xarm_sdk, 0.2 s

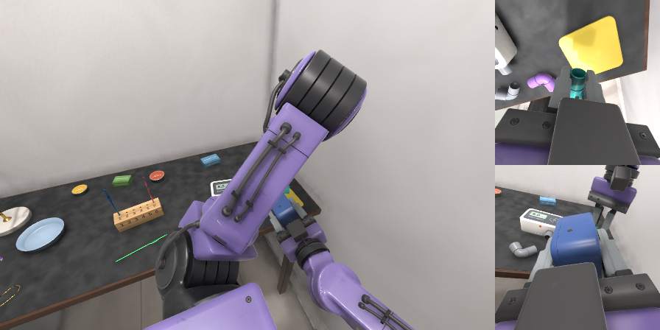R 299 369 154, 7 99 -12, 92 -2 40, 54. L 381 520 87, -3 -11 -99, 85 -52 3, 21. Camera 83 80 586, 29 72 -63, 93 -38 0
right.set_servo_cartesian([299.3, 369.3, 154.1, 106.1, -65.5, 161.0])
right.set_gripper_position(490)
left.set_servo_cartesian([380.9, 519.8, 86.7, 178.2, 6.2, 58.4])
left.set_gripper_position(189)

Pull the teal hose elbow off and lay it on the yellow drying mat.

right.set_servo_cartesian([306.8, 363.2, 157.3, 176.1, -81.5, 85.6])
right.set_gripper_position(399)
left.set_servo_cartesian([397.6, 522.5, 59.5, 176.8, 4.7, 73.2])
left.set_gripper_position(4)
